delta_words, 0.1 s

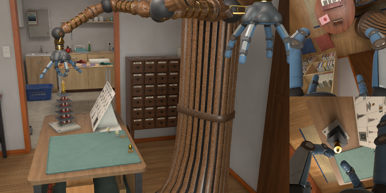R -555 359 1913, 2 100 3, 69 1 -73, 31, tips 0 -25 163, 140 0 163, 0 26 163, -146 0 157. L 393 114 1006, 0 100 0, -72 0 70, 195, tips 0 110 179, 110 0 179, 0 -110 179, -110 0 179. Base. Camera 721, 0 25 97, 100 -1 0

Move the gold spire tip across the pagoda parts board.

R up 5 tipaway 0t500500500i505500495m500499500r501500501 L right 0 B500500500
